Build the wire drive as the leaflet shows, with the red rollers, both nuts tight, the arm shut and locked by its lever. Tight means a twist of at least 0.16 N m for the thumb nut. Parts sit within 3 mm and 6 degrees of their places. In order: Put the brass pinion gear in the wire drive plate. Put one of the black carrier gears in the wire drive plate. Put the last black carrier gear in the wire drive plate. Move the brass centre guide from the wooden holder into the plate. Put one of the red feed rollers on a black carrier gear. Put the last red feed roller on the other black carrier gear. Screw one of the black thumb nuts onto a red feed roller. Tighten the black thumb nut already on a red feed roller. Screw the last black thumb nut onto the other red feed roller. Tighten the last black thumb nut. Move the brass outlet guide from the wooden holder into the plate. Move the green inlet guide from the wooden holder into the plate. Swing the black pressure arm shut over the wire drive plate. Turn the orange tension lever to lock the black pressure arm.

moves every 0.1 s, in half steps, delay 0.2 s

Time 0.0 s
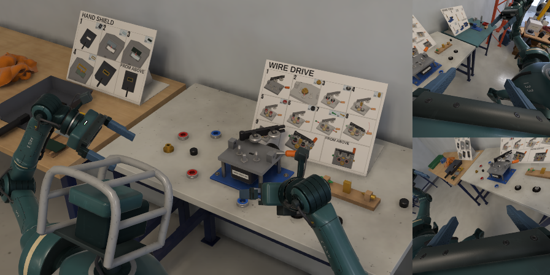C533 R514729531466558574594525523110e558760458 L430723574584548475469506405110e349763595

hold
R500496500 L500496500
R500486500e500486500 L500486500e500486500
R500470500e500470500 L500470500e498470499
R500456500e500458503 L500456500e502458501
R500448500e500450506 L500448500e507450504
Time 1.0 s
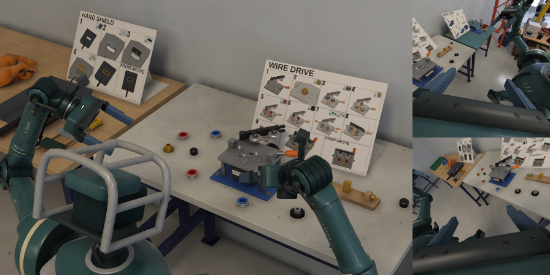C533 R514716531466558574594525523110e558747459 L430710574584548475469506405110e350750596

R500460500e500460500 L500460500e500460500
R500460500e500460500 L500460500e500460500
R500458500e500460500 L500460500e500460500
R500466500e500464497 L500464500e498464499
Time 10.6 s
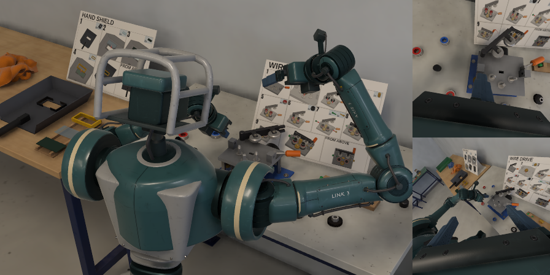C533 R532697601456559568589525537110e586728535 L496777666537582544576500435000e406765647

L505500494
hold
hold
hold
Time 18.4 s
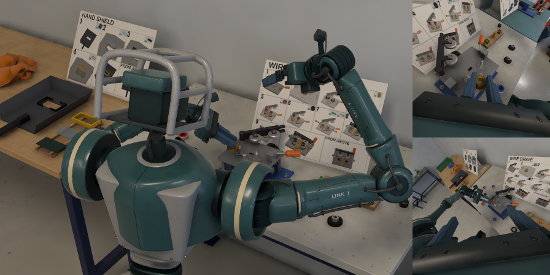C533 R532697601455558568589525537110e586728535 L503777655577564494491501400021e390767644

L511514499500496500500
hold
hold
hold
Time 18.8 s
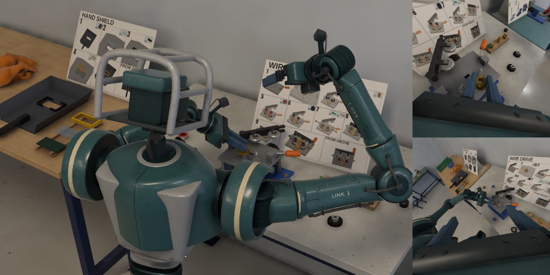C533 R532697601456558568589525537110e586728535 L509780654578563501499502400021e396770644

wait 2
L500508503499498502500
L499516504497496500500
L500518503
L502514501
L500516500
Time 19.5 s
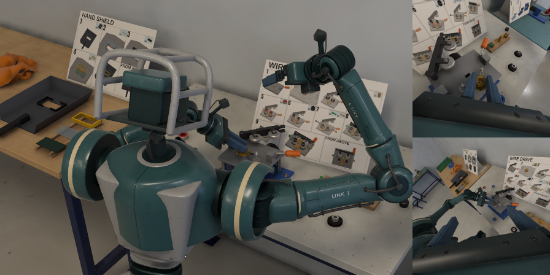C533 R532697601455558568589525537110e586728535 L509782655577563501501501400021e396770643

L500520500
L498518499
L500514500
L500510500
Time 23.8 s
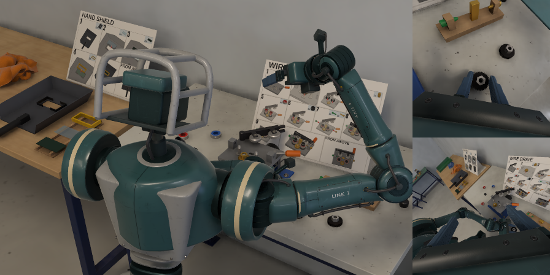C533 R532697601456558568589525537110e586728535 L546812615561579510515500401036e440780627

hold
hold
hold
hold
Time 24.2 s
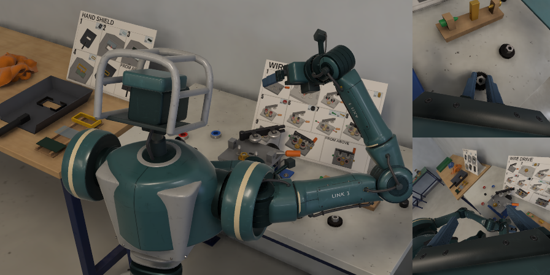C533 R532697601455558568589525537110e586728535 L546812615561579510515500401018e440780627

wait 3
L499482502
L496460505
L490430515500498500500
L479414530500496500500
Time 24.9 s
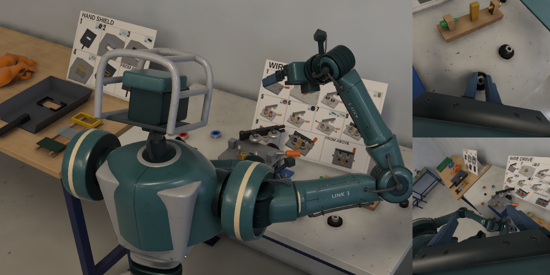C533 R532697601455558568589525537110e586728535 L546808615561579510515500401017e440778628

L465410549500492500500
L452420564500490500500
L441430576500490500500
L437438583500490500500
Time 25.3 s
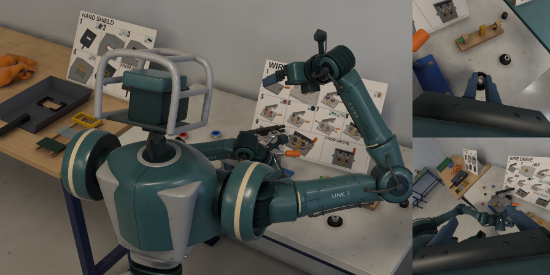C533 R532697601455558568589525537110e586728535 L540793622561579512519500402017e438773633

L434448588499488502500
L431456591499488502500
L431468591500488500500
L430476595500488500500
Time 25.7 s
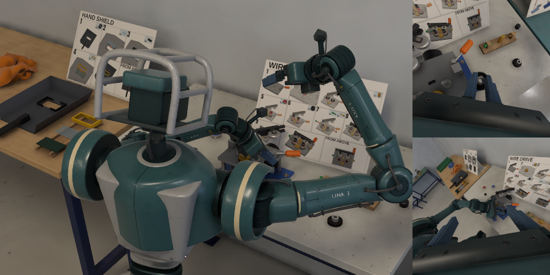C533 R532697601455558568589525537110e586728535 L527780639559579516527499404017e427768642

L432484590500488500500
L436492582502488501500
L453506560502490501500
L467514543
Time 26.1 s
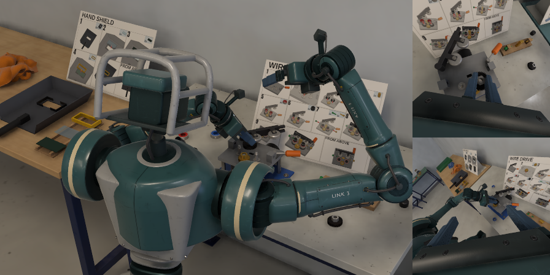C533 R532697601455558568589525537110e586728535 L512776657558579521535499406017e413765647

L484516521500498500500
L493512508
L500508500
hold
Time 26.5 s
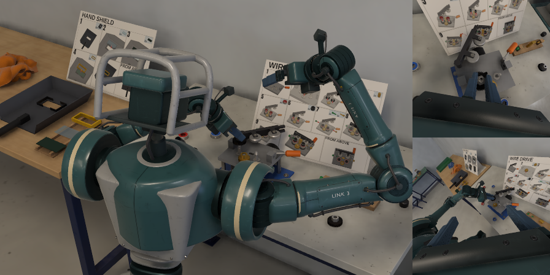C533 R532697601455558568589525537110e586728535 L506778665557579523538500408017e405765647

hold
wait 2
L498504499501498498500
L498510496501496498500
L498514499
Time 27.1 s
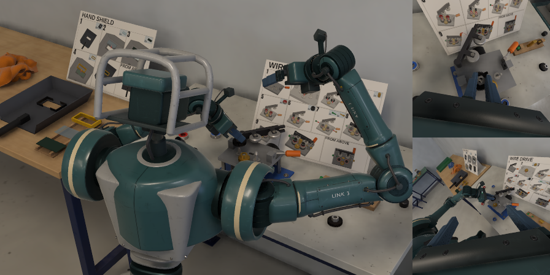C533 R532697601455558568589525537110e586728535 L506779665557579523538500408017e405765647

L500514500
L500516500
L498520499
L500522500
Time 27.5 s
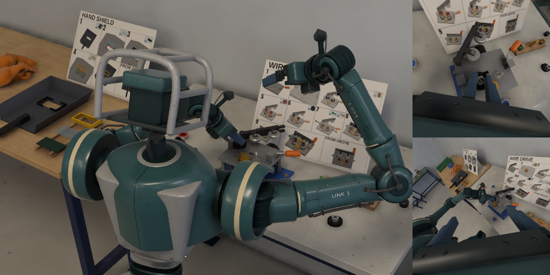C533 R532697601455558568589525537110e586728535 L506782665557578525540500408017e405767646

L500522500
L501522498
L501516498
L501512498
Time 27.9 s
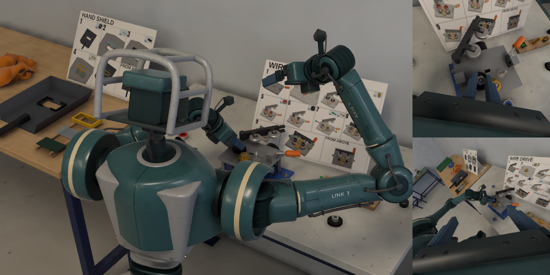C533 R532697601455558568589525537110e586728535 L506786665557578525540500408017e404769645

L501508498
hold
hold
hold
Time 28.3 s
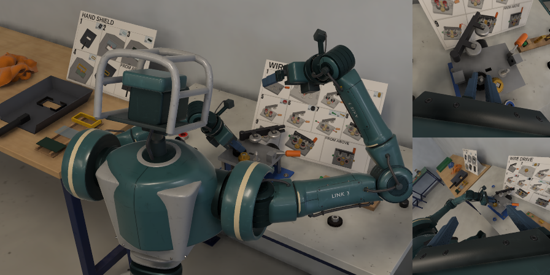C533 R532697601456558568589525537110e586728535 L506789665557578525540500408017e403770644

L501502498498500499510
L501502498498500499507
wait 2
L499500502
hold
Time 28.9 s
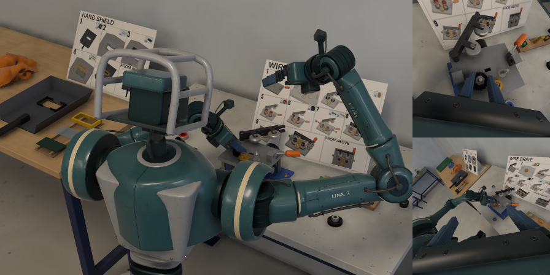C533 R532697601456558568589525537110e586728535 L506789664557578525540500408027e403770644

hold
hold
hold
R509518502498506499460 L500482500
R520540504497514495460 L499460504
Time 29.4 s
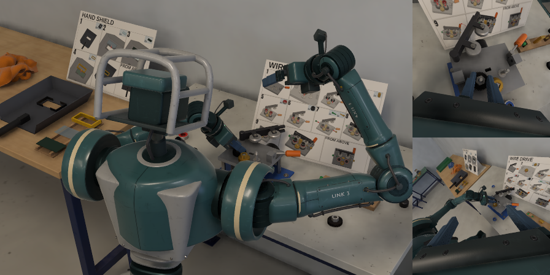C533 R532697601455558568589525537110e586728535 L506789665557578524540499408024e403770644

R536568505492526491460 L489442522502498501500
R546590505491536489460 L475440547500494503500
R554608508489542488460 L456460578500492503500
R557614508486544488460 L443490599499490504500
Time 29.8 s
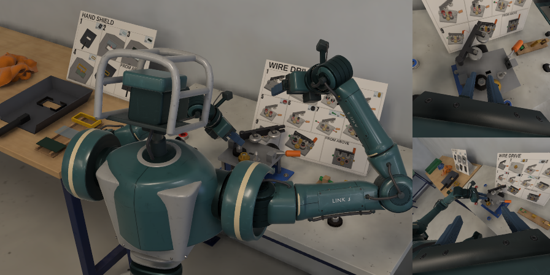C533 R539710602470563571595522520079e587732525 L503779669556579526542500409024e403765647

R559612506484544488466 L438508608499490504500
R557612505484542491500 L438508608499490502500
R558614503484544491500 L436506609499490502500
R557614502483544493500 L438506608499488504500
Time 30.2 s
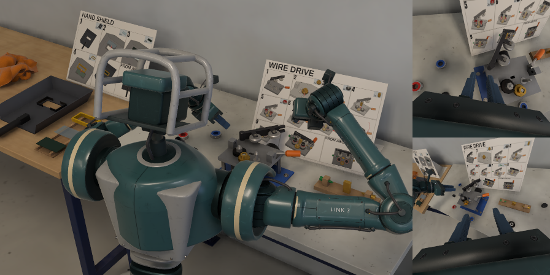C533 R550733604498572569598514488043e585733511 L491778690553580528547500412024e396761648

R555614503481544494500 L445504596499490504500
R555616501483544495500 L453506581500492503500
R551612499484542497500 L466504558502494501500
R548614500483538498500 L477502538
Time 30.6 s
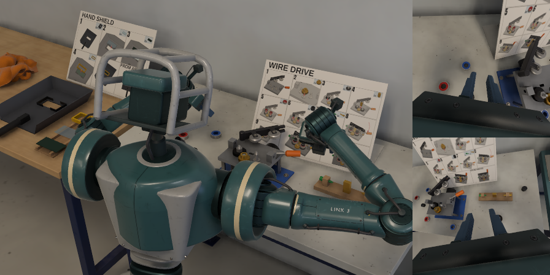C533 R562757604521580557590507457036e584736510 L479779709549581530553500415024e395757649

R540618500486532498500 L489500519
R530618499490524499500 L498500506500498500500
R517614499494514500500 L500500500
R508610499497508500500e496526505
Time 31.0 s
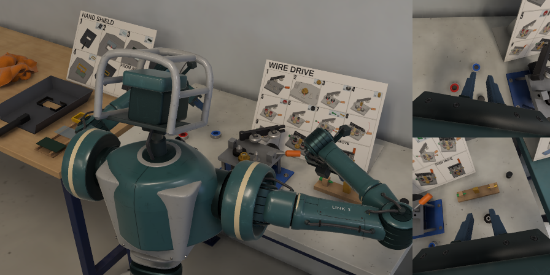C533 R570782604534584542578501437036e585743514 L476779714549581532555500416024e395757649

R503594500e497518503
R500572500
R497546500
R499526502
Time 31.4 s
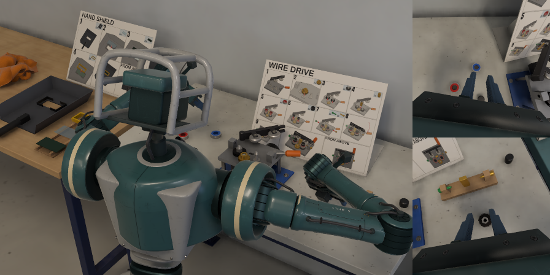C533 R572800604535585540575500434036e584747514 L476779714548581532555500417024e395756649

R500510500
hold
hold
hold
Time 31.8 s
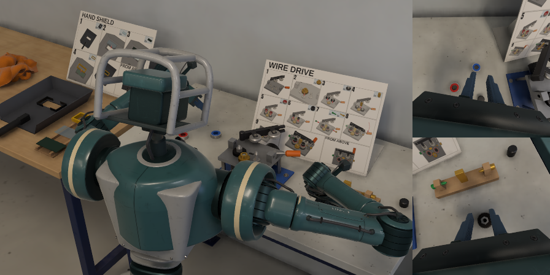C533 R571805604535585540576500434036e584749515 L476779714548581532555500417024e395757649

hold
R500512494
R496524489
R498532490
R498534496
R500526500500498500500
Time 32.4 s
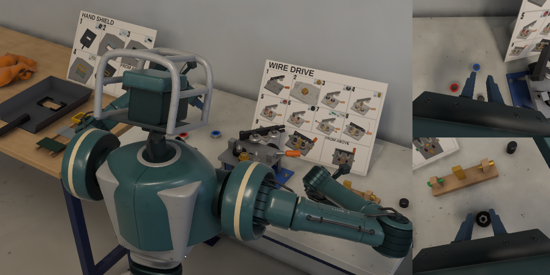C533 R571808603535585540576500435036e584749514 L476779714548581532555500417024e395757649

R500514500
R501504498
hold
hold
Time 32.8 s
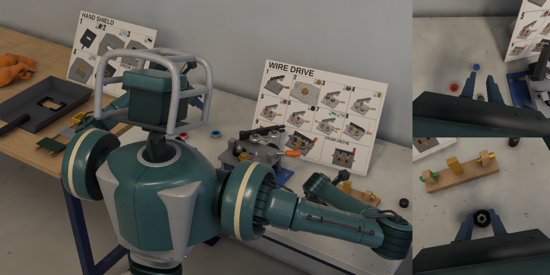C533 R571812603534585541576500435036e583751514 L476779714548581532555500417024e395757649

R500500500500500500464
hold
hold
hold
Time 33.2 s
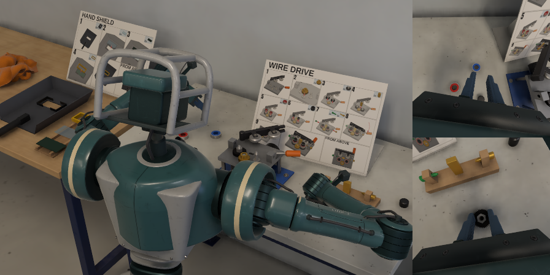C533 R571812603534585541576500435021e583750514 L476779714548581532555500417024e395757649

hold
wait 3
R495484506
R485464514500496500500
R464444535500490500500
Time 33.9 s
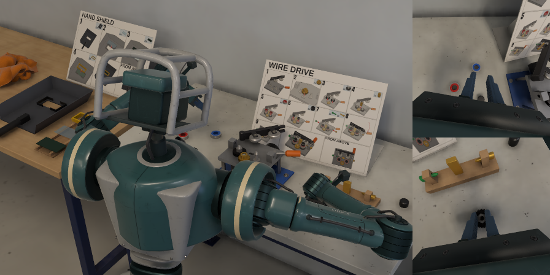C533 R571812602534585540576500435018e583751514 L476779714548581532555500417024e395757649

R445432553500482500500
R432428568500478500500
R428430573500476500500
R424434577500476500500
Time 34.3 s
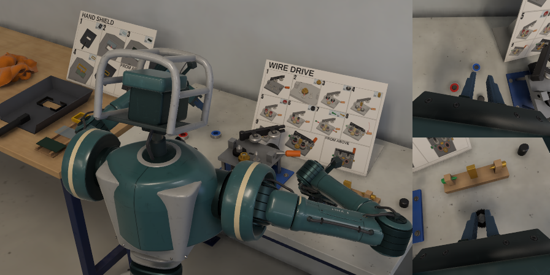C533 R563800611531585543582500442018e583754524 L476779714548582532555500417024e395757649

R422440580500476500500e486510613
R419446580500474500500e478504613
R416452583500472500500
R413460584502472501500
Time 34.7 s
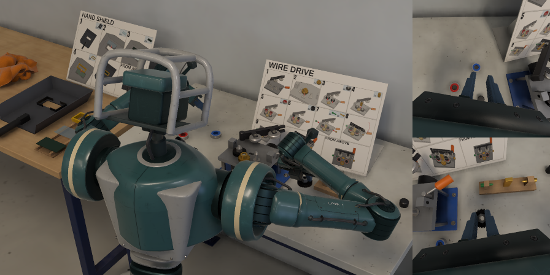C533 R547787627523585548590499457018e580758547 L476779714548582532555500417024e395757649

R412466585502472501500
R416474581502474501500
R423480576500474500500
R440494559500480500500
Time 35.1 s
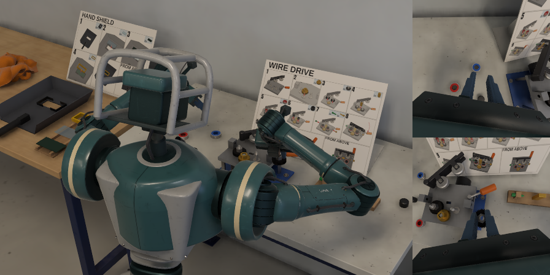C533 R529779644513585551597500476018e571757568 L476779714548582532555500417024e395756649

R457504542502486501500
R480512520
R493512508
R500508500500500500500
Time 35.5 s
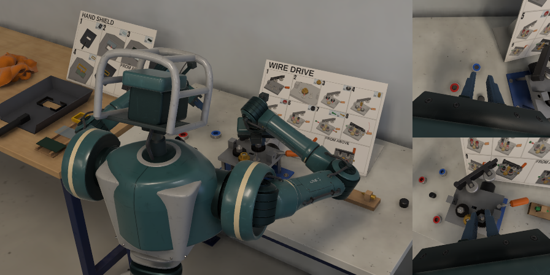C533 R518778654506585552599500488018e565757577 L476779714548582532555500417024e395756649

hold
hold
hold
hold
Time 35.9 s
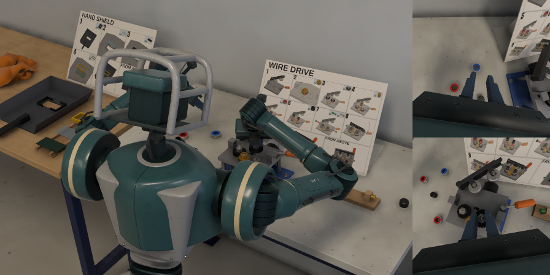C533 R517780655506585552599500489018e565758577 L476779714548581532555500417024e395756649

R501504498
R501510498503500500500
R501514498
R500512500
R500514500
